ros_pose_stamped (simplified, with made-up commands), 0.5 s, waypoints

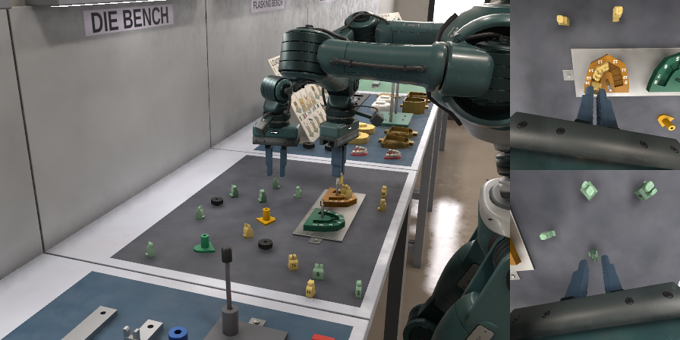R 514 -43 906, 0 0 -100, 99 14 0, 22. L 351 -21 933, -1 1 -100, 24 97 1, 7. Base. Camera 100 1180 1355, 34 -88 -33, -93 -36 -1
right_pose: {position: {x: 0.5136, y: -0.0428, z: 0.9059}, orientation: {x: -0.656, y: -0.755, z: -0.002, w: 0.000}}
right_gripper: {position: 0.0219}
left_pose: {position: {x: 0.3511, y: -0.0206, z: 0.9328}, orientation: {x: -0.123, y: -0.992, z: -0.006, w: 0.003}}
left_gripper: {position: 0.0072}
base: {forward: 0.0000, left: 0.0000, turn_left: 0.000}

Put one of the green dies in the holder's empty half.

right_pose: {position: {x: 0.5129, y: -0.0427, z: 0.8944}, orientation: {x: -0.656, y: -0.755, z: -0.002, w: 0.000}}
right_gripper: {position: 0.0016}
left_pose: {position: {x: 0.3500, y: -0.0193, z: 0.9123}, orientation: {x: -0.122, y: -0.992, z: -0.006, w: 0.003}}
left_gripper: {position: 0.0003}
base: {forward: 0.0000, left: -0.0001, turn_left: 0.000}
